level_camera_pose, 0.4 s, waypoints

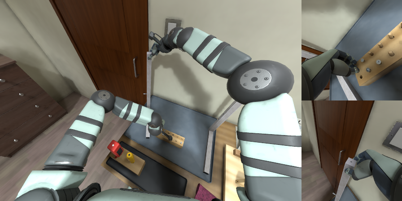R -8 248 548, -58 80 11, 4 -11 99, 7, tips 12 29 103, 12 61 104, 5 38 53, -8 36 47. L 68 637 316, 0 100 0, -34 0 -94, 7, tips 13 -30 106, 20 -53 106, 6 -44 106, -8 -34 55. Base. Head 6 48. Camera 700, 0 74 67, 100 0 0
R498562387442580511504489599007t500500500i500500500m500500500r500500500 L517659329500600500466500406007t500500500i500500500m500500500r500500500 B500500500 E500500

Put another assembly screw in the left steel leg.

R498562387441580512504488599000t503533481i513447460 L517658329500600500466500406000t501491496i500505499m499504497r500500497
